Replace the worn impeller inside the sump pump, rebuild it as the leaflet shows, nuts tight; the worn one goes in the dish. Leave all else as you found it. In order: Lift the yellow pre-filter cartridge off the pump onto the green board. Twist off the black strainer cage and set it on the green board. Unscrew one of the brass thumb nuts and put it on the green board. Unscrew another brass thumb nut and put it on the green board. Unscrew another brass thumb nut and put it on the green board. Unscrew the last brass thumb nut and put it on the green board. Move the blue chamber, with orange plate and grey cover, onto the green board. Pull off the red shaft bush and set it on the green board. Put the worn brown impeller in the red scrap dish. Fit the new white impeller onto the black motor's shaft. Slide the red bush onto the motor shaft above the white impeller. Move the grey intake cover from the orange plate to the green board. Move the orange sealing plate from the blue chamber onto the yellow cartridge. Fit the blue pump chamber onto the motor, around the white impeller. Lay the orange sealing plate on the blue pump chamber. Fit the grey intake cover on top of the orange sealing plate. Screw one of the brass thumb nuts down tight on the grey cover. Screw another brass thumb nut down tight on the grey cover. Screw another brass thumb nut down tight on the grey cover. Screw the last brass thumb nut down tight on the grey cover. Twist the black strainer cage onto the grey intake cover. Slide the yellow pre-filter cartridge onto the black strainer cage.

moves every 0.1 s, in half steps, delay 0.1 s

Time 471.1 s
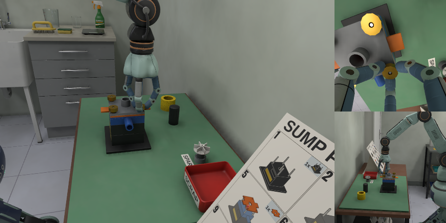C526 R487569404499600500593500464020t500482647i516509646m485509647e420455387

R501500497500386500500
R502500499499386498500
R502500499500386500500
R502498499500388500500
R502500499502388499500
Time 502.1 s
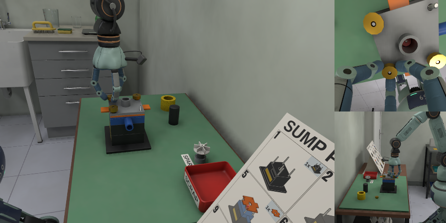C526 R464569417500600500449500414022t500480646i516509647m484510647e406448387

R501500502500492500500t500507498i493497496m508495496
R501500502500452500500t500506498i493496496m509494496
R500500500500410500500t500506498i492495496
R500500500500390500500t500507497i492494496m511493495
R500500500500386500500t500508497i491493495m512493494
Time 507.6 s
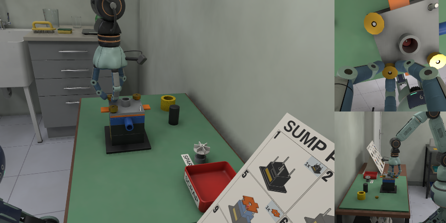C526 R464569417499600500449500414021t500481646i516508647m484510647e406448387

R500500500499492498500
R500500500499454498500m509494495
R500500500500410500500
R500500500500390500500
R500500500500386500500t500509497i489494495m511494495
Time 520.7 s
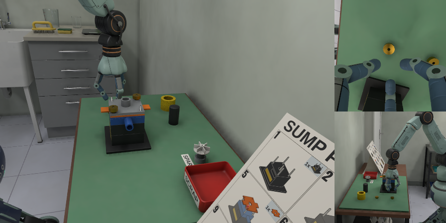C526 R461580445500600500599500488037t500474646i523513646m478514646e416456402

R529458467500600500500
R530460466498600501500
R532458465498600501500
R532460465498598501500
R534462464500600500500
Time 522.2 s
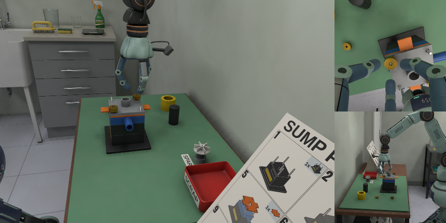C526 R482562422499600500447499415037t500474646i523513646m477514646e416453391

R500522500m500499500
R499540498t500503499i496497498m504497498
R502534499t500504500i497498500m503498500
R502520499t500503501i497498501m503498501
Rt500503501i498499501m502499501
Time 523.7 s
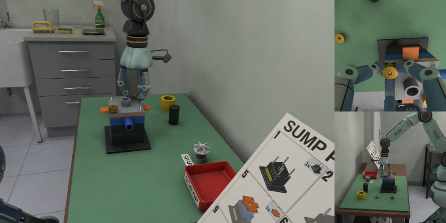C526 R482569422500600500489499401020t500481647i515509646m484509646e419455393

R499500498502388499500t500511495i489493494m514493493
R499500498502386499500t500512494i487492493m515493492
R499500498500386500500t500512495
R500500500500386500500
R500500500500384500500i487493493
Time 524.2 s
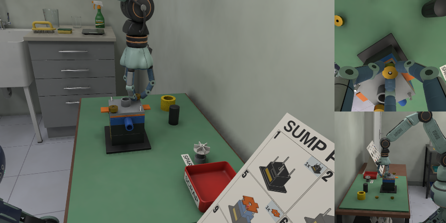C526 R482569422500600500575500434020t500482647i515508646m485509646e419455393

R502500499500386500500
R502500499500388500500
R501500497502386499500
R500500500502386499500
R500500500500388500500
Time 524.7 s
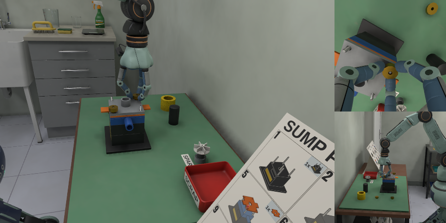C526 R482569422500600500594500534020t500482647i516508646m485509646e419455392

R502500499500386500500
R502500499500386500500
R500500500500386500500
R500500500500386500500
R500500500502386499500
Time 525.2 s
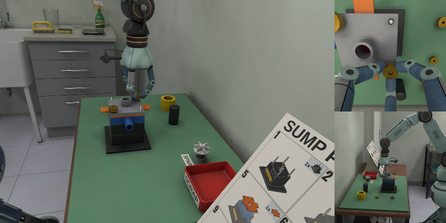C526 R482569422499600500504500600020t500482647i516509646m485510646e419455393

R500500500502388499500
R500500500500386500500
R500500500500388500500
R500500500500386500500
R500500500502396499500t500509496i490495495m511493495
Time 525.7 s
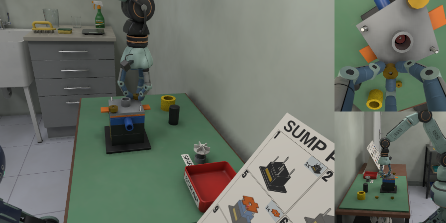C526 R482569422499600500415500553020t500482647i515509646m485510646e419455393

R500500500502438499500t500503499i496498499m504498499
R500498500500486500500t500499500i501500500m499501500
R500498500500522500500t500497500i503501500m498502500
R500498500500546500500t500496499i504502499m497502499
R500496500500578500500t500497500
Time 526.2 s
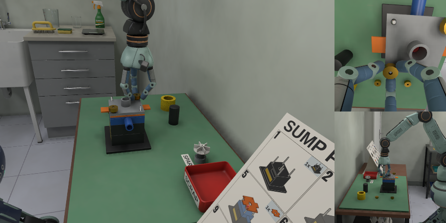C526 R482569422500600500404500529025t500480647i518510646m483511647e419455392

R500496500498604501500t500498500i501501500
R500496500498616501500m499500500
R500498500500618500500i500500501
R500500500500618500500
R500502500498618501500i501500500
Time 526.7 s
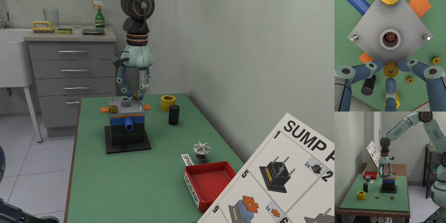C526 R482568422500600500462500592029t500477647i519511646m481512646e418455392

R500500500498620501500
R500500500500618500500
R500500500500620500500
R500500500500618500500
R500500500500618500500
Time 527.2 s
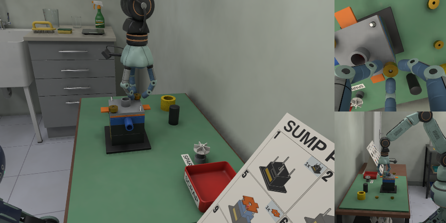C526 R482568422500600499574501567030t500477647i520511646m481512646e418455392

R500500500500618500500
R500500500500618500500
R500500500500618500500
R500500500500618500500
R500500500500618500500
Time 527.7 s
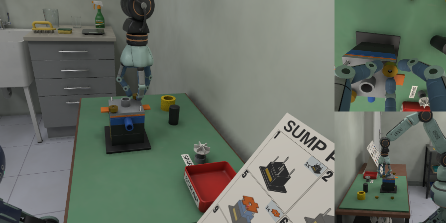C526 R482568422500600499593500463030t500477647i520511646m481512646e418455392

R500500500500618500500
R500500500500618500500
R500502500500620500500
R500502500500618500500t500505500i496498500m503497500
R500504500500618500500
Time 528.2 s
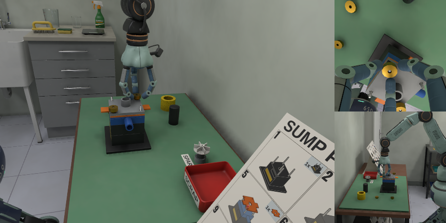C526 R482568422500600500507500400030t500478647i520511646m481512646e419455392

R500506500500608500500t500505500i496498500m503498500
R499504498500570500500t500499500i496498500m504498500
Rt500501500i499500500m501500500
R500500500500504500500t500506497i495497497m505496497
Rt500511496i490495495m509494495
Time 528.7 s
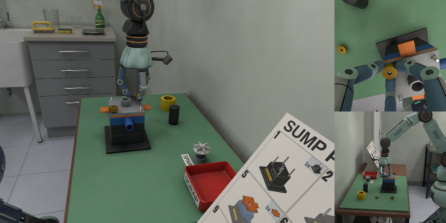C526 R482569422500600500446500416023t500480647i516509647m484510647e419455392

R500500500500492500500t500513494i487493493m512492493
R500500500500452500500
R500500500500410500500t500511495i489492494
R500498500500390500500
R500498500500388500500
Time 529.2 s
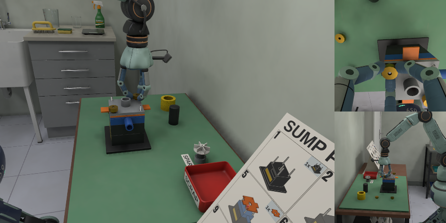C526 R482569422500600500478500402020t500482646i514510646m484509646e419455393

R500500500500386500500
R499498498500386500500
R499498498502386499500
R499500498502386499500
R499498498500388500500
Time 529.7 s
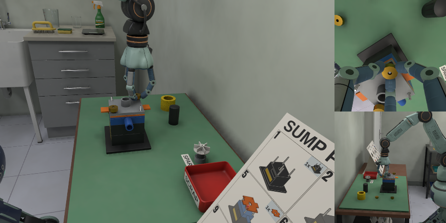C526 R482569422500600500582500442020t500482646i515509646m485509646e419455392

R499498498500386500500
R499500498500386500500i489491493m510491494
R499498498500386500500
R499498498500386500500
R501500497500386500500
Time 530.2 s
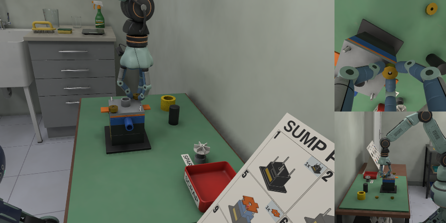C526 R482569422500600500594500534020t500482646i515509646m485509646e419455393

R501498497500386500500
R501498497500388500500
R501500497502386499500
R501498497502386499500
R502498499500388500500
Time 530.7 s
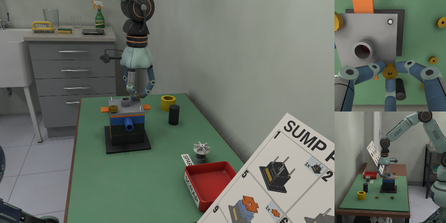C526 R482569422500600500504500600020t500482646i515509646m485509646e419455392

R502500499499388498500i490490493
R502498499502386499500
R502498499502386499500
R502500499500386500500
R502498499499394498500t500508497i492493496m508493496
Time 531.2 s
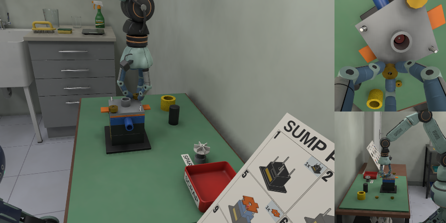C526 R482569422499600500415499552020t500482646i515509646m485509646e419455392

R502498499500440500500t500503499i497497499m503498499
R500498500500488500500t500499500i501500500m499500500
R500498500500522500500t500497500i503501500m498501500
R500498500500546500500m498501500
R500496500500576500500
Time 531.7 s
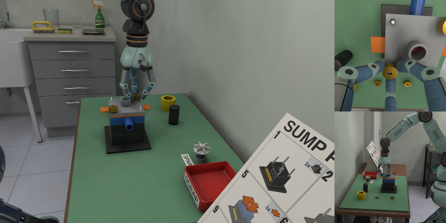C526 R482568422499600500404500529025t500480647i517510646m483511646e419455392

R500494500500604500500t500499500
R500496500500618500500t500498500
R500500500498618501500i501501500m499500500
R500502500498618501500
R500500500500616500500
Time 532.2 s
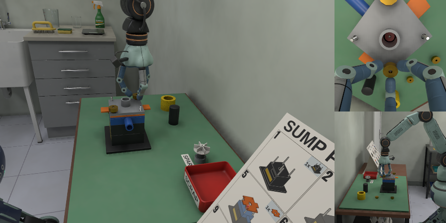C526 R482568422500600499472500596028t500477647i519511646m481511646e418455392

R500500500500620500500
R500500500500618500500m499500500
R500500500500620500500
R500500500501618502500i501500500
R500500500501618502500
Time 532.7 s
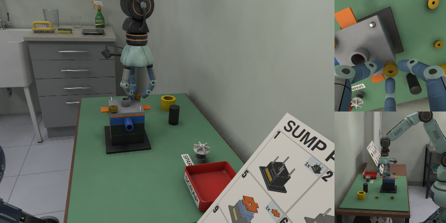C526 R482568422500600500574500567029t500477647i519511646m480511646e418455392

R500500500500618500500
R500500500498618501500
R500500500498618501500
R500500500500618500500
R500500500500620500500
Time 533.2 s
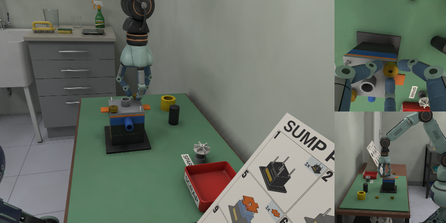C526 R482568422499600499593500463030t500477647i520511646m480511646e418455392

R500500500500620500500
R500500500500618500500
R500500500500616500500
R500502500500618500500t500505500i496498500m504498500
R500506500498618501500
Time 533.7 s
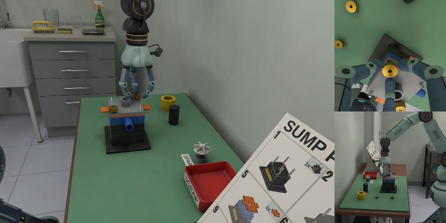C526 R482568422500600500507500400030t500477647i520511646m480511646e418455392

R500506500498608501500t500505500m504498500
R500504500500568500500t500501500i496498500m504498500
R500502500500526500500m500499500
Rt500504498i498499499m503498498
Rt500509496i493497496m508495495
